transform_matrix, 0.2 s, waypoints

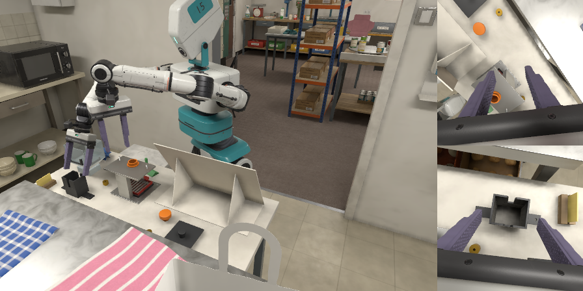R 658 -118 106, 40 17 -90, 38 -92 0, 104. L 569 179 317, 0 0 -100, 99 -13 0, 56. Base. Camera 889 1083 810, -57 -66 -48, -76 66 0
right matrix: 0.830 0.385 0.403 0.658 0.345 -0.923 0.170 -0.118 0.437 -0.002 -0.899 0.106; gripper: 0.104
left matrix: 0.131 0.991 0.002 0.569 0.991 -0.131 0.002 0.179 0.002 0.001 -1.000 0.317; gripper: 0.056
base: 0.000 0.000 0.000

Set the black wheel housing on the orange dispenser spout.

right matrix: 0.829 0.386 0.404 0.666 0.346 -0.923 0.170 -0.112 0.439 -0.001 -0.899 0.086
left matrix: 0.131 0.991 0.001 0.569 0.991 -0.131 0.002 0.179 0.002 0.001 -1.000 0.317
